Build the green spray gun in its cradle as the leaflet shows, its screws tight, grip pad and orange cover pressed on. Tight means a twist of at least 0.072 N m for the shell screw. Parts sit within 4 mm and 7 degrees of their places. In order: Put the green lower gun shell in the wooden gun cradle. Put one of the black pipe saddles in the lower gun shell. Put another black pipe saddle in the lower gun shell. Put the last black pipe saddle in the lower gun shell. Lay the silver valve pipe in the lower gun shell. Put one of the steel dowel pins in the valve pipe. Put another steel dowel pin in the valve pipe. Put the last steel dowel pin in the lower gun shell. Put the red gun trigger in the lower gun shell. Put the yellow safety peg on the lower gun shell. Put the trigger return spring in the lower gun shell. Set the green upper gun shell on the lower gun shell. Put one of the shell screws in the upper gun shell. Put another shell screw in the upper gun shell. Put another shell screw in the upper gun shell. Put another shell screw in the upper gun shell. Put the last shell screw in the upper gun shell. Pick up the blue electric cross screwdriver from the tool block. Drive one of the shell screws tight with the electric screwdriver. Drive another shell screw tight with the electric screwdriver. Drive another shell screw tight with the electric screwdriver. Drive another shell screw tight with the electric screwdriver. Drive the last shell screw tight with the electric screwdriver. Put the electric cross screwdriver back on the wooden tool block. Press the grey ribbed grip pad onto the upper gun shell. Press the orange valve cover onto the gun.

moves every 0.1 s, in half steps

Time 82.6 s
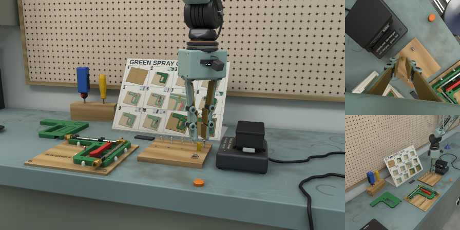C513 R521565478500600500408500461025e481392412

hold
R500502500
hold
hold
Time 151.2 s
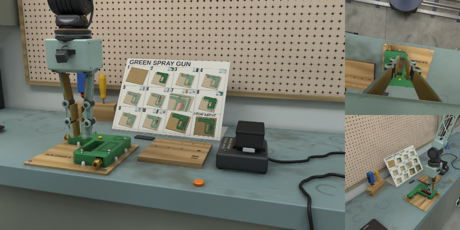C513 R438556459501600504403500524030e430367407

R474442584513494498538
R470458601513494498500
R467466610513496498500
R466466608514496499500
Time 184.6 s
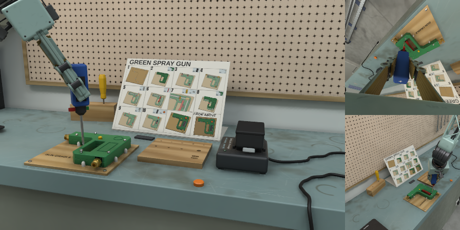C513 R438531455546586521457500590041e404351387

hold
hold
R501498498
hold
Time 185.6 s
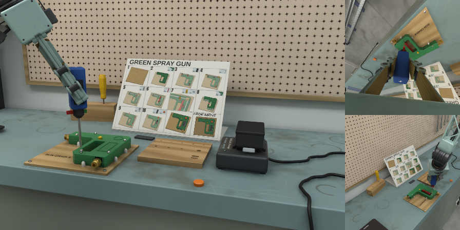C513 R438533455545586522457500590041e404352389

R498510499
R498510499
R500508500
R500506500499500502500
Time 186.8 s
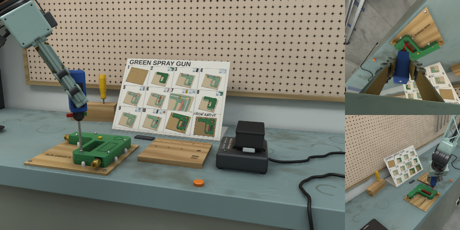C513 R438535455546586522457500590042e403353391

hold
hold
hold
R502514501
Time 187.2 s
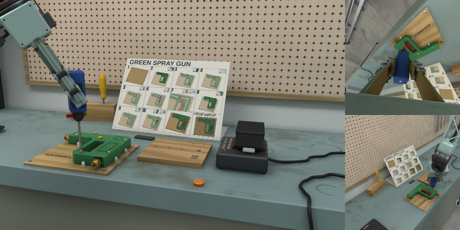C513 R437535455546586522457500590042e403353391

hold
hold
hold
hold
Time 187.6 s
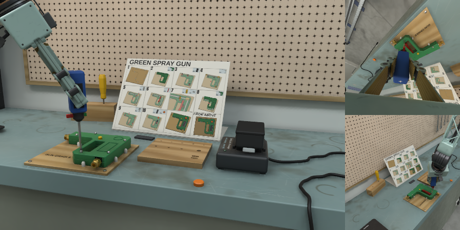C513 R437535455546586522457500590042e403354391

hold
hold
R500512500
hold
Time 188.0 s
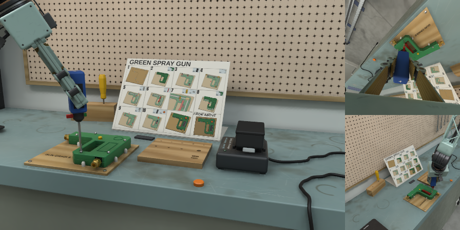C513 R437535455546586522457500590042e403354392

hold
hold
hold
R502512501
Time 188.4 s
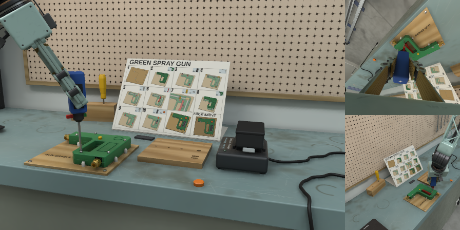C513 R437536455546586522457500590042e403354392

hold
R500512500
hold
hold
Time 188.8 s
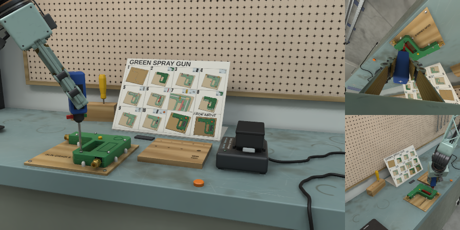C513 R437536455546586522457500590042e403354392

R500512500
hold
hold
hold
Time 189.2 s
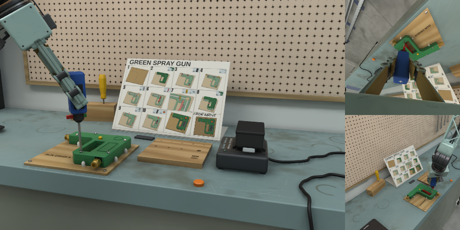C513 R437536455546586522455501590042e403354392

hold
hold
R503506500
R503500500
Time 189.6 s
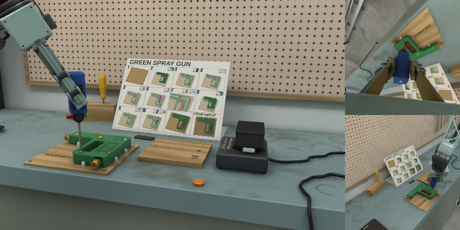C513 R437536455546586522456500590042e403354392

R503498500500498503500
R500496500500492503500
R500492500500492500500
R499488502500496500500
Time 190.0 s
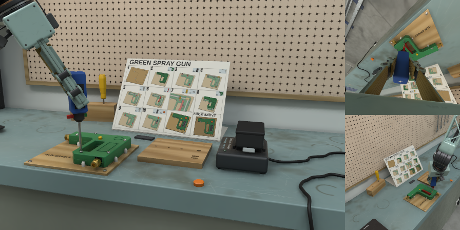C513 R438535455544587524452500588041e404353390

R500474500
R500460503500498500500
R493444523500486500500
R485440551500476500500
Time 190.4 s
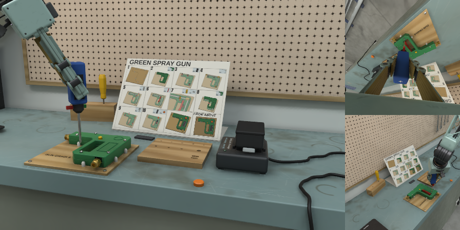C513 R437528457543587526449500586041e405349384

R474456581500472500500
R468478600500474500500
R468496613501472498500
R468498613503472500500
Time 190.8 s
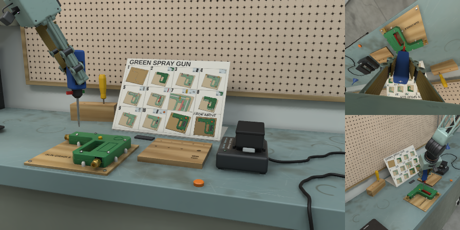C513 R432523472538587530436501577041e405350385

R466496611506472500500
R466496611506472500500
R465496613504470501500
R468494613504472501500
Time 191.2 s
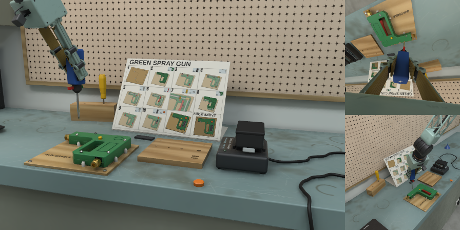C513 R424523498531587538421502561041e404355394

R468494613504472501500
R468496613504472501500
R469496611504472501500
R469496614506472500500
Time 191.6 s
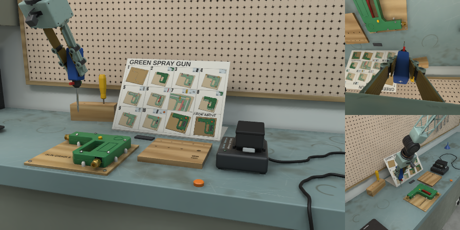C513 R418523520523588542411501545041e404363404

R469494611507472501500
R468494613507472501500
R469496614504472501500
R470498612504472501500
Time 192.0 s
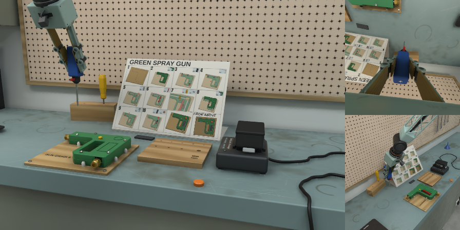C513 R410522543514588546404501528041e405372414

R473498612504474501500
R476496612507474501500
R482498615507480501500
R492500612507486501500
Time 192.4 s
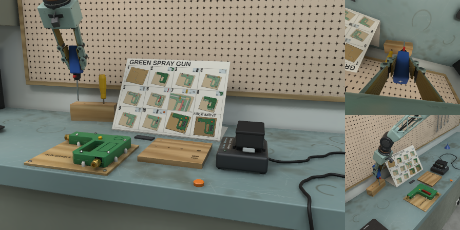C513 R405522566506588547401500511041e406385426

R498502602
R505508585
R506516551
R506524524
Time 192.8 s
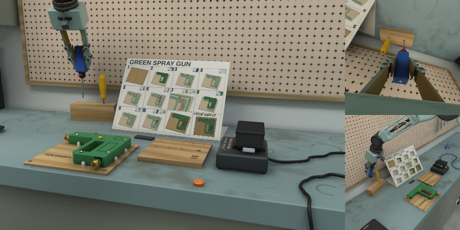C513 R405523583504588548400500508041e406398436

R503518505
hold
hold
hold
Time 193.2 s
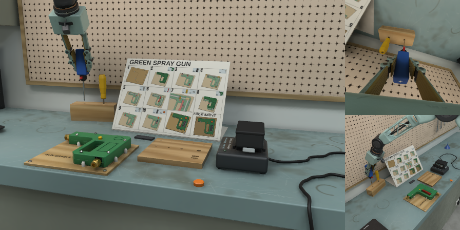C513 R405526584504586550400500508041e406399436

hold
hold
hold
R500506497
R501512496
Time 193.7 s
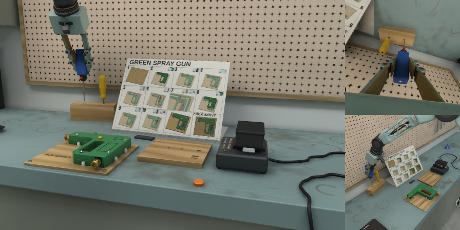C513 R405526584504587550400500508041e406399437

R501522498
R501526498
R501538498
R500546497
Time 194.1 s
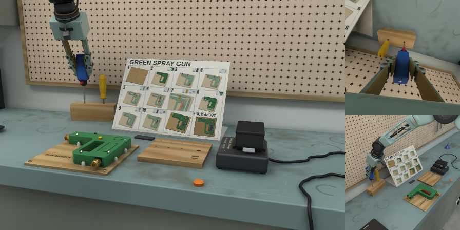C513 R406532584504587550400500508041e406402438

R500552500
R500554500
R500542500
R498526499
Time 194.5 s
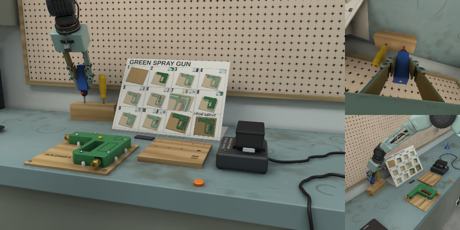C513 R406543584504587550400500508041e406407441

R500508497
hold
hold
hold
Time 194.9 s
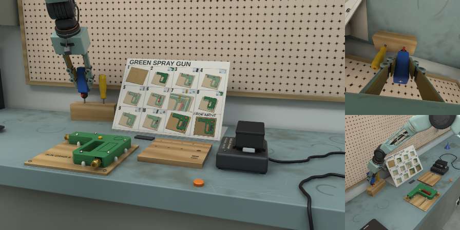C513 R406544584504586550400500508041e406408442

R500500500498500499517
hold
hold
hold
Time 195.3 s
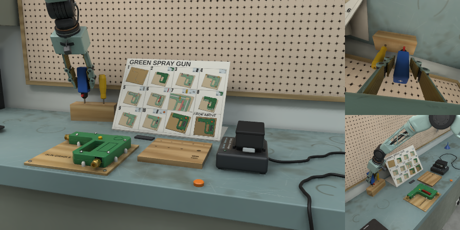C513 R406544584504587550400500508059e406408442

R500498494
R498490472
R495476445
R492466418500496500500
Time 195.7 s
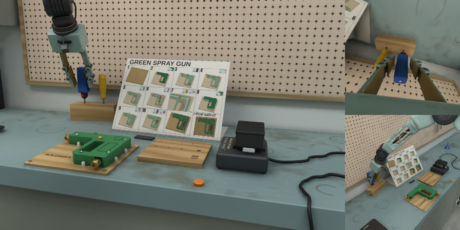C513 R405541576504586551400500508059e406402438

R493466406496492499500
R505476406490482496500
R520488417485472492487
R546506429483466493500
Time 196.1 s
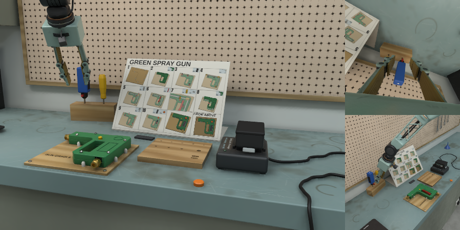C513 R407537558501588547400505493057e408388428

R566518441481464494500
R580524448481464494500
R585528452483464493500
R586528451484466491500
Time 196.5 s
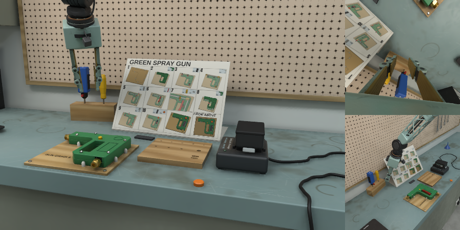C513 R423542547495593537406508468046e419386427

R586528453484466491500
R585528452484466491500
R588528452484466491500
R586528451484466491500
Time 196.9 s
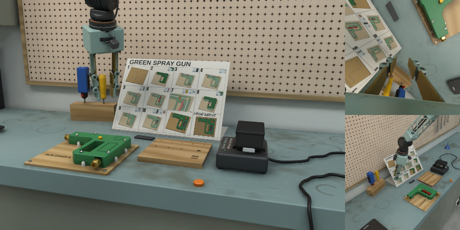C513 R438547539493596528415509448046e431388427

R585528452484466491500
R585528452485466490500
R586528453485466490500
R586528453485466490500
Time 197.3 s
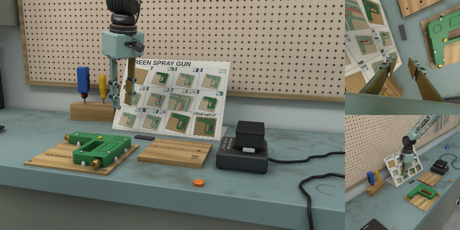C513 R458553528493599516434507426046e441391428

R583528454485466490500
R578534457485466490500
R568540462485468490500
R551552473487470491500
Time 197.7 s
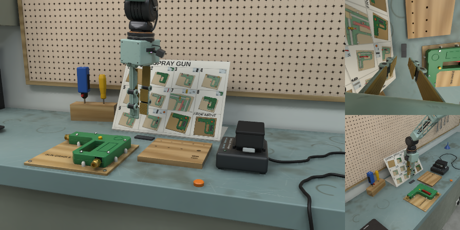C513 R473560519496600505454503411046e450397429

R531558482489472491500
R512552492491482492500
R501538498495492493500
R499518502
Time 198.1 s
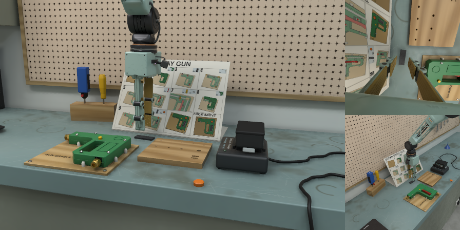C513 R476569518499600500464500407046e452404434

R500508500
R500502500500500500500
hold
hold
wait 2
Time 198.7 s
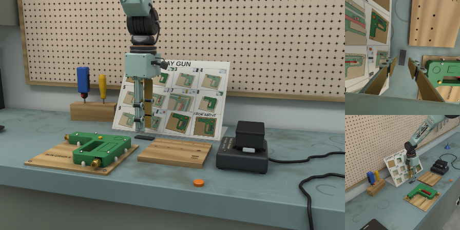C513 R476570518500600500464500407046e452405435

R503522500500500500493
R503542500
R503548500
R500528500
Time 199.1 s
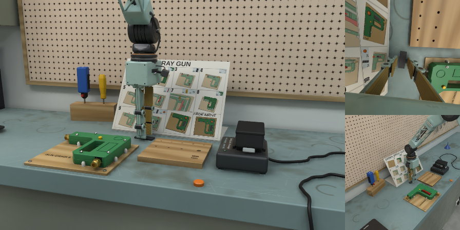C513 R476577517500600499464499407039e453409437

R500510500
hold
R500500500
R500500500501500498462
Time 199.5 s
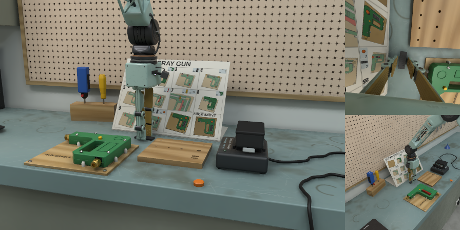C513 R476578518500600500464500407039e453410437

hold
hold
hold
hold
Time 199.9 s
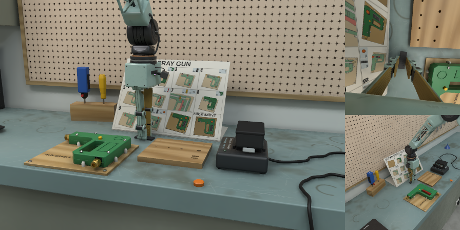C513 R476578518500600500464500407025e452410437

hold
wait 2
R500486500
R500470500500502500500
R500458497500512500500
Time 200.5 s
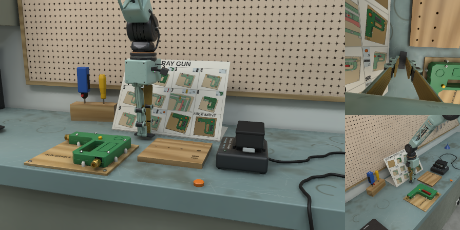C513 R476574517500600501463501407025e452408436

R498460493499524502500
R495462488499534502500
R492462479499538502500
R485470468500538500500
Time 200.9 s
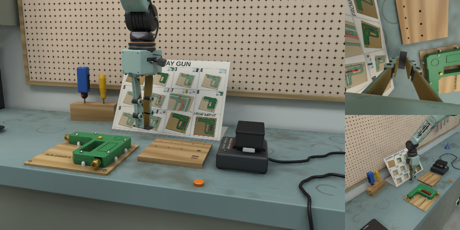C513 R475566514500600501442500419025e451401432

R482478460498538499500
R477484450497538500500
R477490445497538500500
R476494442499536502500
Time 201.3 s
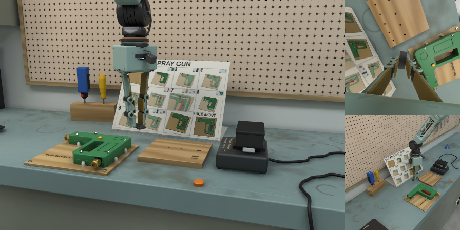C513 R470563504501600501422501437025e448393427

R475494443499536502500
R475496441496538502500
R475496443496538502500
R475496443496538502500
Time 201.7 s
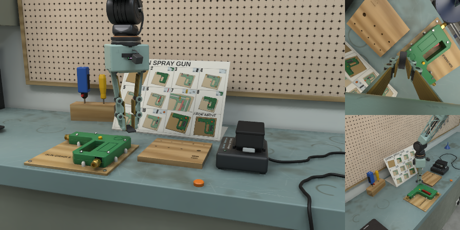C513 R465563492501600501408501461025e446385422

R475496443499538502500
R475496443499536502500
R475496441499536502500
R475494443496538502500
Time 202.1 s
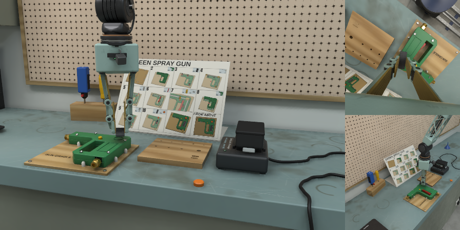C513 R460562480501600502401501486025e443379417

R475494443496538502500
R475498443496538502500
R477502445499536502500
R482510457499534502500
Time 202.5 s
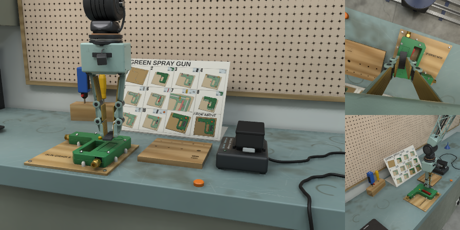C513 R455562469500600501401500513025e441374413

R487518472497530500500
R493522486496522502500
R498522496497512500500
hold
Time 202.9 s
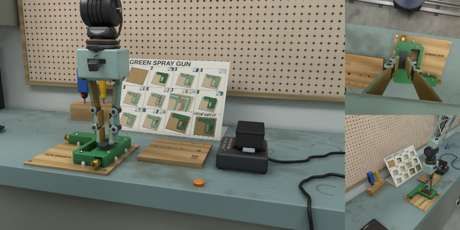C513 R454566466500600499404500527025e441376414

R500506500500502500500
hold
hold
hold
hold
